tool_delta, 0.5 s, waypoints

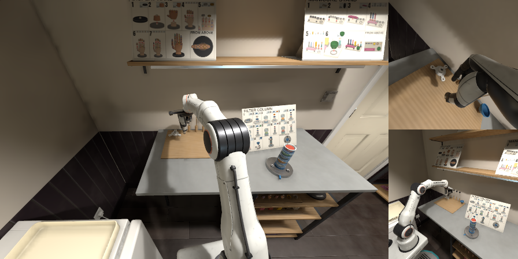R -81 538 778, 0 100 1, -32 0 95, 26, tips 21 33 177, 21 100 178, 9 62 106, -14 57 93, -30 55 85. Base. Camera 1553, 0 57 82, 100 0 0

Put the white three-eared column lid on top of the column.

R548593542497500502499t500500500i500500500m500500499r500500500l500500500
